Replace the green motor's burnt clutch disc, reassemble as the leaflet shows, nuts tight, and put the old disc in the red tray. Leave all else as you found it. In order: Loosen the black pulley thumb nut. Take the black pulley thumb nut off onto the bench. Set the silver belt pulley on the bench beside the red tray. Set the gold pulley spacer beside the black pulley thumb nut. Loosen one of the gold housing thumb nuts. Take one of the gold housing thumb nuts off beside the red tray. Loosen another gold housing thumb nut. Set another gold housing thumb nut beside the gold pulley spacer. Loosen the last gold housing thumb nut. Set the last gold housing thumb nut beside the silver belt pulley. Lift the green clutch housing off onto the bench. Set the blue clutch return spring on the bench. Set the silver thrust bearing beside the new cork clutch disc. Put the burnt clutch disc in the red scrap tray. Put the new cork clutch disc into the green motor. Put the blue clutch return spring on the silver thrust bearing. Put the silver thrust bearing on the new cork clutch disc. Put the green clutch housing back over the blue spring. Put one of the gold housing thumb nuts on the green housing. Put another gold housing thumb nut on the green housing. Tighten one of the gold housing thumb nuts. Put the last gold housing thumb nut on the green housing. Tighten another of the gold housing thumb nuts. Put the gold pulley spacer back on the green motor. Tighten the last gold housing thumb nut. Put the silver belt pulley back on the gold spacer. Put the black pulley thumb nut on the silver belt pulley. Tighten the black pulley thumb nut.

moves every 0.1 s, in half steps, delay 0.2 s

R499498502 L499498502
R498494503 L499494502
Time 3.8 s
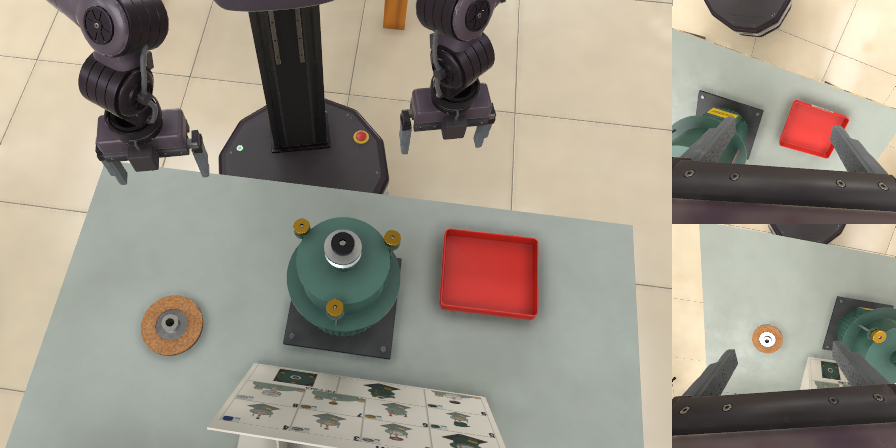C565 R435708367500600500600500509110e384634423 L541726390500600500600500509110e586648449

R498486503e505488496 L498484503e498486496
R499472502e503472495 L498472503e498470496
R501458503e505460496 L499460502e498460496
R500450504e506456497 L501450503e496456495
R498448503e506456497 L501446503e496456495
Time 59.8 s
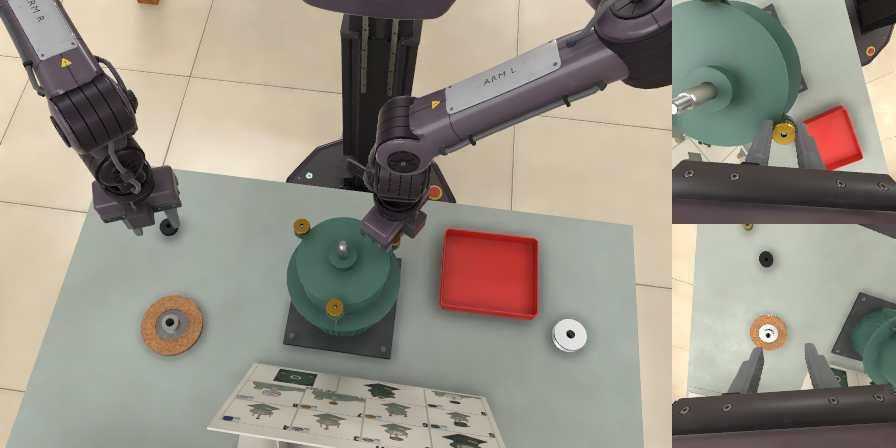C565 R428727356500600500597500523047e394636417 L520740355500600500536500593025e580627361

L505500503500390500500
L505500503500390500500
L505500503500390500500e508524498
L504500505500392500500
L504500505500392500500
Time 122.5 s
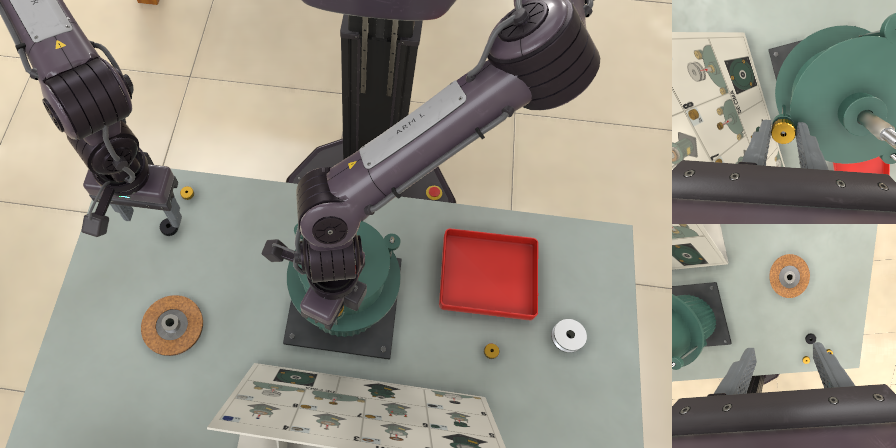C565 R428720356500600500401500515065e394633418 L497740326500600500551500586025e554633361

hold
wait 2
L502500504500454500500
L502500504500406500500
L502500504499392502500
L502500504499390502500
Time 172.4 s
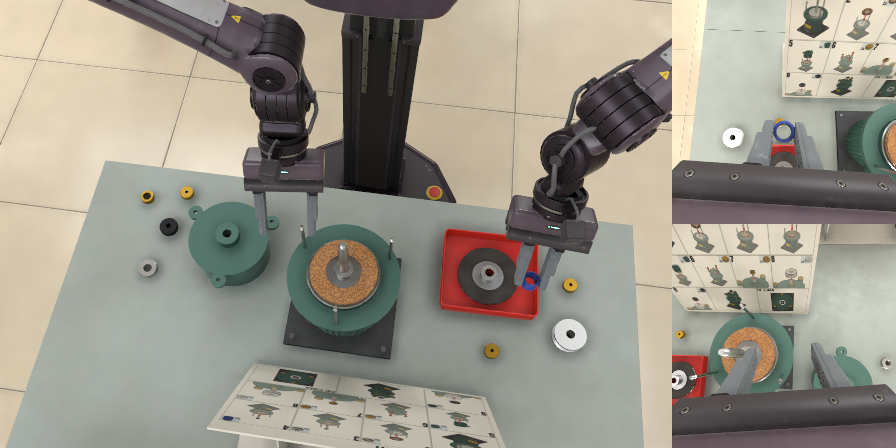C565 R475724351500587450400500500061e409626399 L570720330491586450402500518023e639647403

R419562515500484500500e411590603
R416562516500486500500e434570605
R418560517498484499500e453554600
R421560516497484501500e467542592 Le498494492
R421560516499484502500e479534576
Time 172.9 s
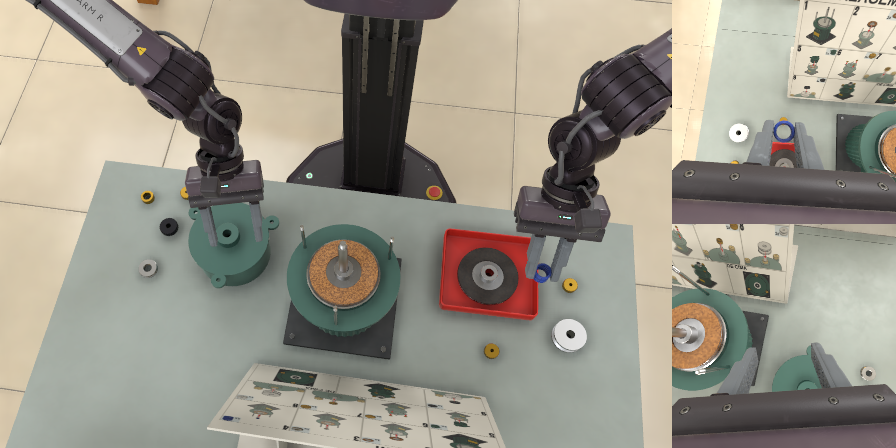C565 R451742355508587451401500485061e389646427 L571717330492586450401500515023e639647403

R419560515500484500500e489516554
R422562514500484500500e494520543
R422560514498484499500e496514530
R421560516500484500500
R421558516500486500500
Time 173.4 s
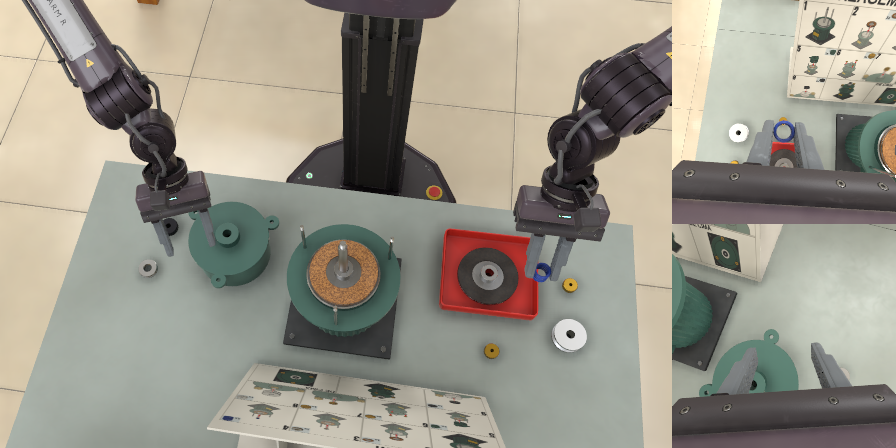C565 R429760359515587452404500470061e385652442 L571717330492586450401500515023e639646403

R423560517500486500500
R425562516500486500500
R439558513497488501500
R454550510499490502500
R477528507
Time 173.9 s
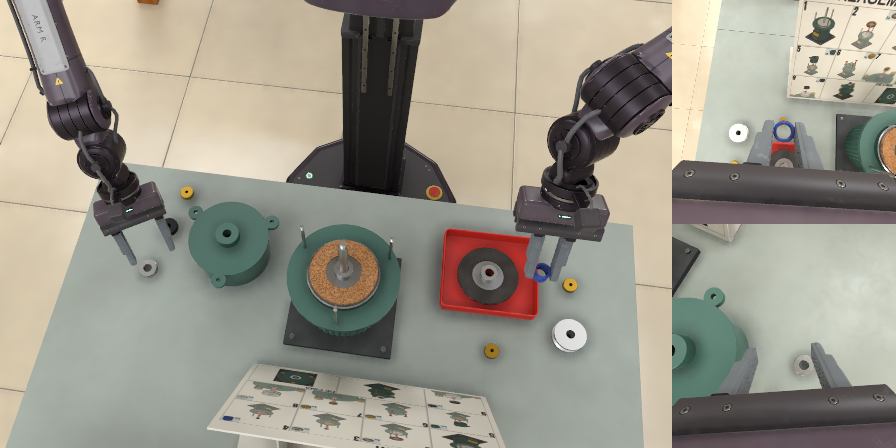C565 R410775363521587455409500459061e386656441 L571717330492586450401500515023e639646403

R494508503
hold
hold
hold
hold
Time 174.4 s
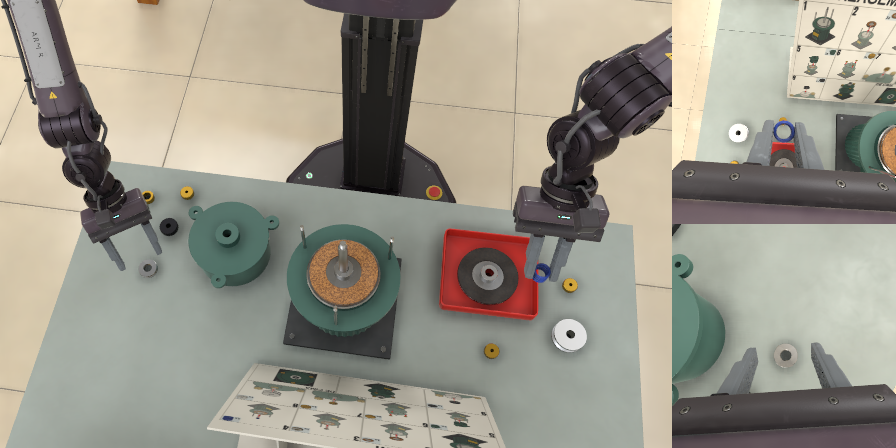C565 R405781364522587455410500456061e386658439 L571717330492586450401500515023e639646403

R501498498
hold
hold
hold
R501522503
